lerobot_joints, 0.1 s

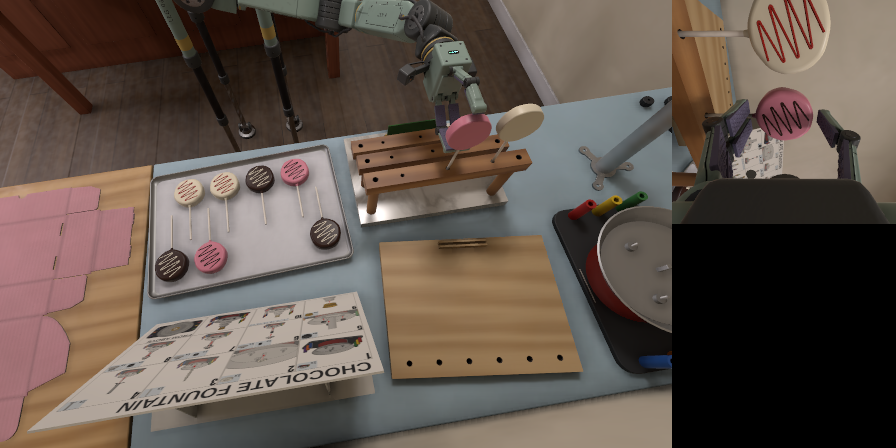R joints -85 73 56 76 -102 -34 -57, 828 491 257, 100 0 -2, 2 4 100, 85. Torso joints 585. Base. Camera 1156 245 694, -40 2 -92, 14 99 -4
{"j1.pos": -84.8, "j2.pos": 72.6, "j3.pos": 55.8, "j4.pos": 76.1, "j5.pos": -101.6, "j6.pos": -34.2, "j7.pos": -57.5, "grip.pos": 70, "t1.pos": 584.8, "forward.pos": 0.0, "left.pos": 0.0, "turn_left.pos": 0.0}

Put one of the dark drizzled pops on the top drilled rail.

{"j1.pos": -88.3, "j2.pos": 73.7, "j3.pos": 58.0, "j4.pos": 79.1, "j5.pos": -102.4, "j6.pos": -34.2, "j7.pos": -59.6, "grip.pos": 70, "t1.pos": 582.9, "forward.pos": 0.2, "left.pos": 0.1, "turn_left.pos": 0.0}
